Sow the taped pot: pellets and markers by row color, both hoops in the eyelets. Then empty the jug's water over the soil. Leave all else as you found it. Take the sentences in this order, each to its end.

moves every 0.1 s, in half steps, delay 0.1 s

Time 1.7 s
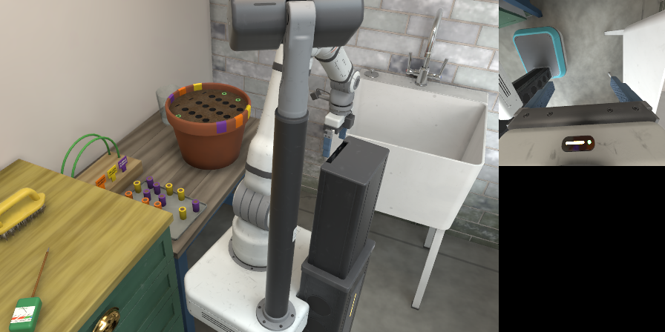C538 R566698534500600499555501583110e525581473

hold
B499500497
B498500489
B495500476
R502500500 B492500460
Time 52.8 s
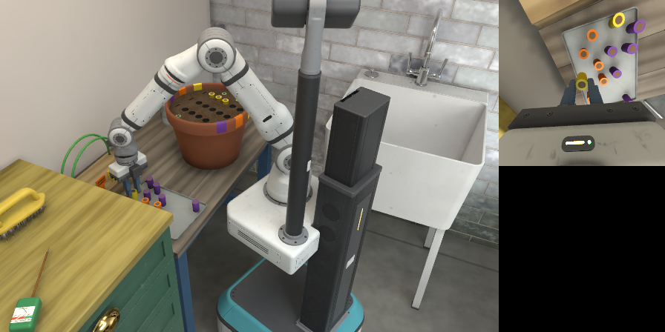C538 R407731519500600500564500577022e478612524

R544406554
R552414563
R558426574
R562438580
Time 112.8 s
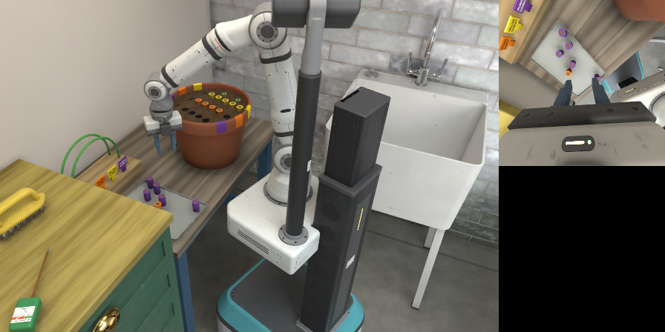C538 R431710537501600501593499537038e511599530

R461590439498510502500
R469602454498508502500
R477608467
R487604480500504500500
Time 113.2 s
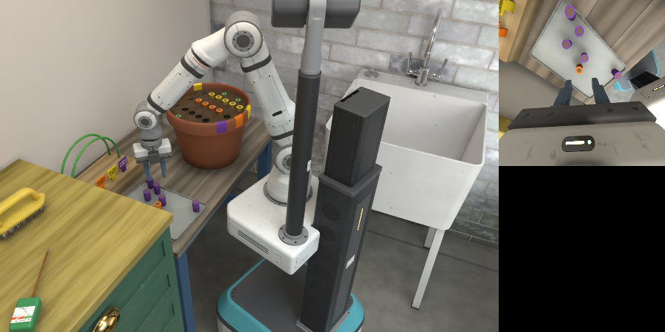C538 R424728526500600500595500530038e494604528

R495592491
R500566498
R500540500
R498518500
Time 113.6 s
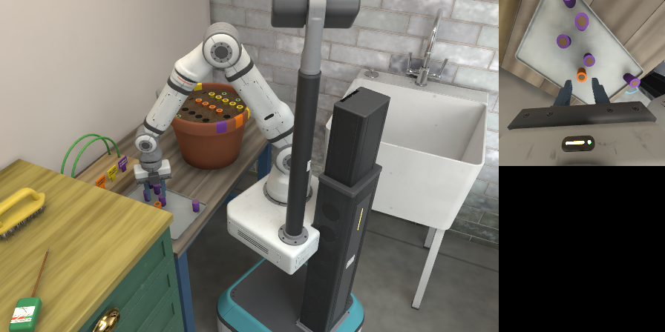C538 R423745524500600500596500529038e480611526

R500508500
hold
hold
R500506500
R500514500
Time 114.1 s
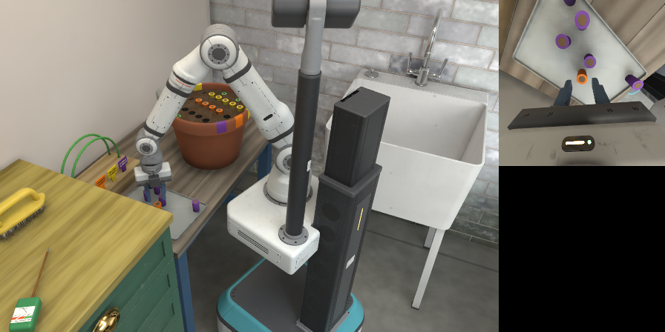C538 R423746524500600500596500529038e478612526

R500524500
R500530500
R500528500
R500520500
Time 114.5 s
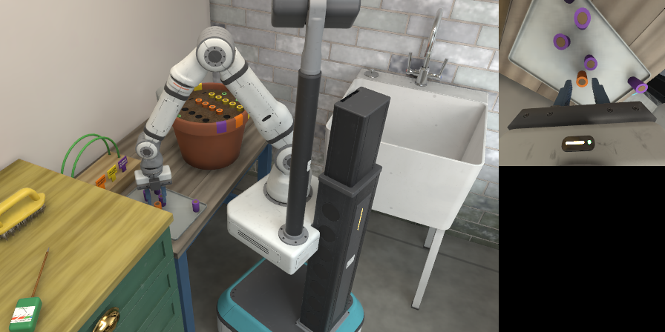C538 R423751524500600500596500529038e475614526

hold
R500504500
hold
R500500500500500500475
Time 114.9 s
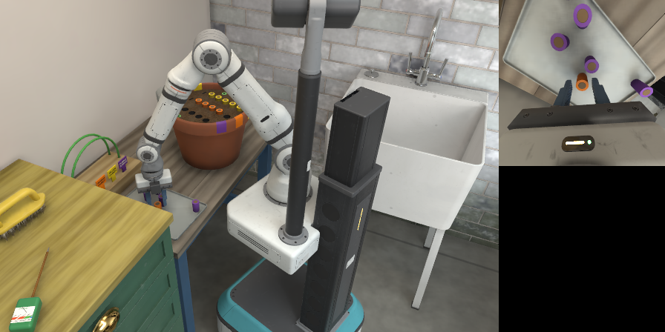C538 R423753524500600500596500529038e473616526

hold
hold
hold
hold
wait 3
